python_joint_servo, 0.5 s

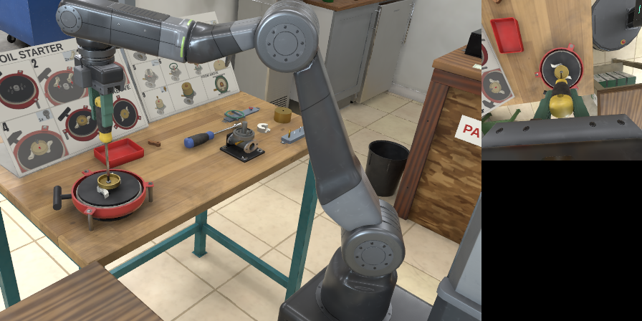R joints -33 36 47 0 96 -53, 580 266 229, 0 0 -100, -100 6 0, 31. Torso joints 385. Base. Camera -216 750 669, 56 -66 -50, -73 -68 8
arm.servo_j([-0.584, 0.633, 0.822, 0.002, 1.683, -0.931])
arm.gripper.move(0.031)
torso.move(0.385)
base.move(0.000, 0.000, 0.000)

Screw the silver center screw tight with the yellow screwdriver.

arm.servo_j([-0.584, 0.639, 0.834, -0.001, 1.671, -0.817])
arm.gripper.move(0.022)
